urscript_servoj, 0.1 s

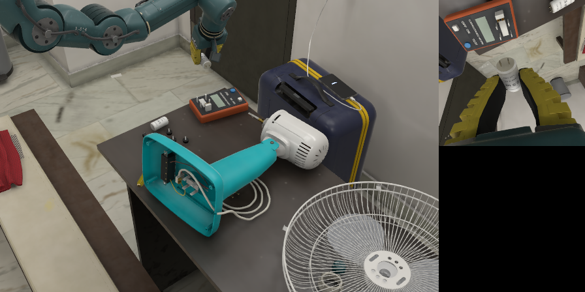R joints -9 26 24 46 24 -88 -71, 527 120 950, 7 43 -90, -98 18 0, 19. Torso joints 445. Base. Camera -161 -921 1764, 43 60 -68, 81 -58 0
servoj([-0.1491, 0.4602, 0.4141, 0.8006, 0.4238, -1.5297, -1.2305])
rq_move(201)
set_torso([0.445])
set_base([0.000, 0.000, 0.0000])

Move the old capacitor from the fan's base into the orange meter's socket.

servoj([-0.1496, 0.4533, 0.4248, 0.8103, 0.4225, -1.5411, -1.2240])
rq_move(232)
set_torso([0.420])
